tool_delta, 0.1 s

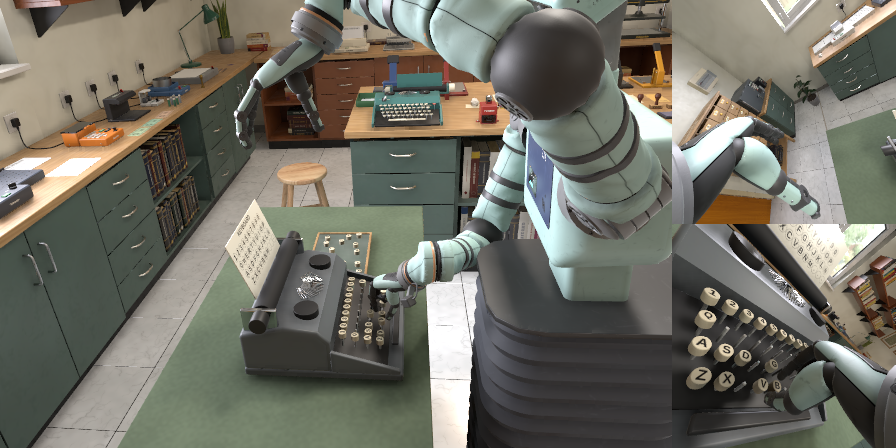R 53 686 912, -11 99 9, -73 -14 67, 12, tips 14 22 105, 13 56 105, 6 37 58. L -83 202 662, 0 100 0, 92 0 39, 81, tips 13 10 103, 18 -89 104, 3 -90 105. Base. Camera 746, -3 46 89, 100 7 0

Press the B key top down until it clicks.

R499500493501500500499t499500499i500499500m499500502 L500500500500500500500 B500500500
